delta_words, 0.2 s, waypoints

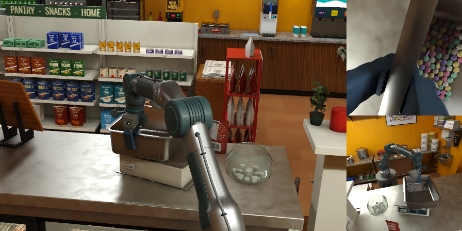R -136 671 1508, -7 99 8, 29 -6 95, 2. Camera 812, 1 34 94, 100 -2 0

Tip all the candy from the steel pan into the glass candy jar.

R left 1 up 35 away 1 tipaway 1 close 2
